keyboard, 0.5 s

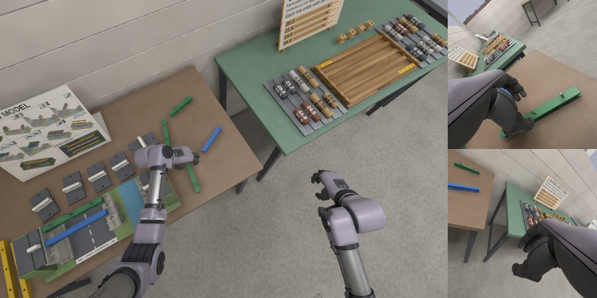R 330 726 135, 0 100 0, 0 0 100, 33, tips 15 23 124, 23 71 126, 5 71 125, -11 40 66, -27 38 59. L -156 856 259, 0 100 0, -90 0 -43, 45, tips 15 -17 124, 23 -77 125, 5 -77 125, -11 -40 66, -27 -38 59. Base. Head 0 69. Camera 935, 0 93 36, 100 0 0

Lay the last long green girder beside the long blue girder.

L> f6 e2
